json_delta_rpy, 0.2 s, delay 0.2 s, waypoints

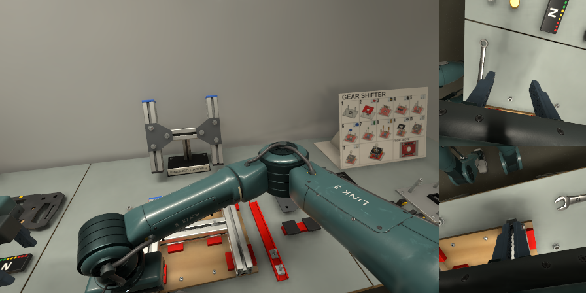R 271 112 915, 0 0 -100, 0 100 0, 6. L 349 336 992, 0 0 -100, 100 0 0, 58. Base. Camera 115 -16 1381, 79 -15 -59, -18 -98 0

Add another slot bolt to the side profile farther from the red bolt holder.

{"right": {"position": {"x": 10.3, "y": -0.9, "z": -0.9}, "rotation": {"roll": 0.1, "pitch": -0.4, "yaw": 0.4}, "grip": 0.00}, "left": {"position": {"x": -0.5, "y": 0.3, "z": 0.2}, "rotation": {"roll": 0.2, "pitch": 0.2, "yaw": 0.0}}, "base": {"forward": -0.4, "left": 0.2, "turn_left": 0.0}}
